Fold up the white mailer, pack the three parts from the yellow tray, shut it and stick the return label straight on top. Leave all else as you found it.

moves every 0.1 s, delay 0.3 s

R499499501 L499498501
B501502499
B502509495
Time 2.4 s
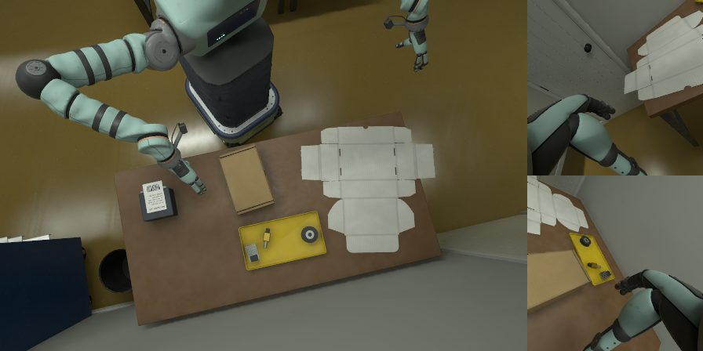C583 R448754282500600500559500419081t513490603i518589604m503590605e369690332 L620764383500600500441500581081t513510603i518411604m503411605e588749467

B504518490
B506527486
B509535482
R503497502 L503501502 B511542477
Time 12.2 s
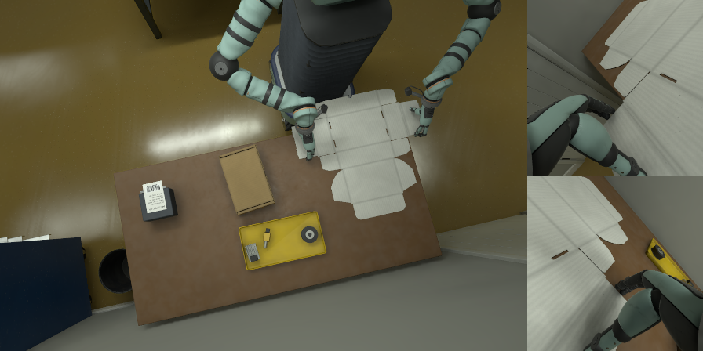C583 R541810320499599511521511403081t513490603i518589604m503589605e471748369 L644811343497599511479489597081t513510603i518411604m503410605e682757422

Rm500499500
Rm500500501
hold
hold
hold
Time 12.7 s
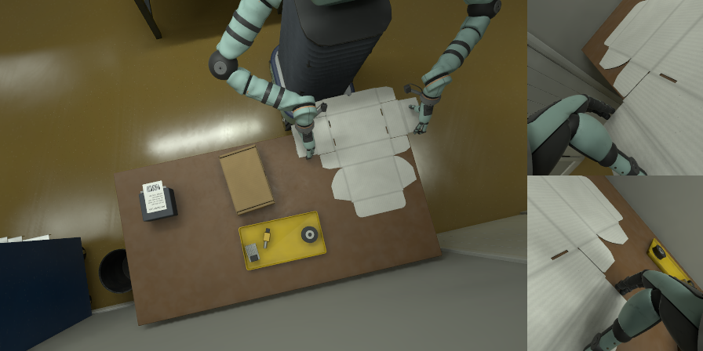C583 R541810321499599511521511403081t513490603i518589604m504589605e470748369 L643811344497599511479488597081t513510603i518411604m503410605e682758424

Rm500501500 L499499500
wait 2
Rm499501499
R500496501500498500500 L500495500500499502500t500495501i500505501m500506500
R500490500499495500500 L501490499501499505500t500489501i500511501m500511500
R500487499499492499500 L502487499502500508500i500512501m500512500
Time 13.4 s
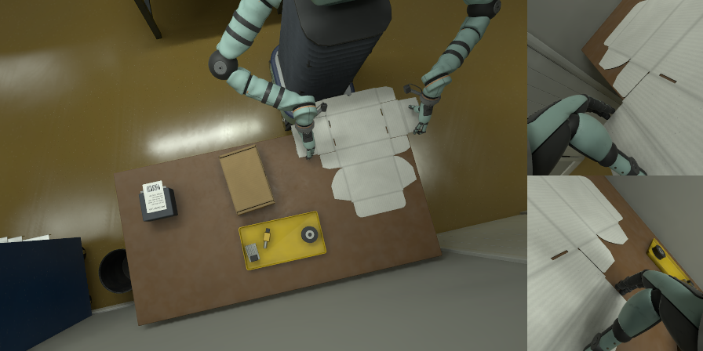C583 R541810321499599511521511403081t513490603i518589604m504589606e470748369 L643811344497599511479488597081t513510603i518411604m503410605e682758423

R501488501499491499500m501500500 L502486499502500509500t500494500i500505500m500505500
R506492504499489499500 L502486498502499509500
R515495508498486499500 L503487497502499510500t500491501i500505501m500503500
R525497513498484499500 L503489498502499511500t500498500i500502500m500502500
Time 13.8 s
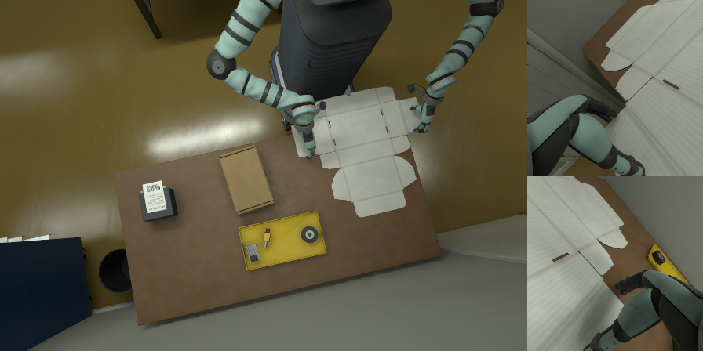C583 R541807321499600510528510405081t513490603i518589604m503590605e468746369 L643808344490599513479485597069t513501605i518421605m503420605e684756423

R535497518498484498500 L504490497503499511500t500493500i500504500m500502500
R541497522498484498500 L504490497503499511500t500502499i500499499
R544498523498484499500 L504490496502499512500
R545498523498484499500e527510489 L505490496502499511500t500504500
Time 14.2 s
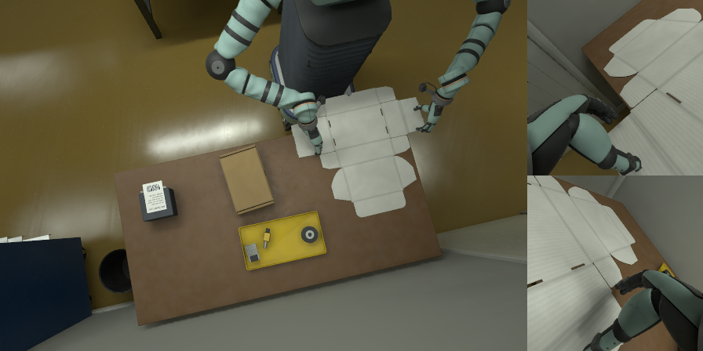C583 R548805324498600507547507412081t513490603i518589604m504590605e469745367 L644803342475595516481479596059t513495605i518425606m503423605e687752423

R543498522498484498500e527508489 L505490496502499511500i500499500
R539499521498485498500e525507491 L504492496502499511500
R535500519498486498500 L504493496503499511500
R530501516498487498500 L504493496503499512500
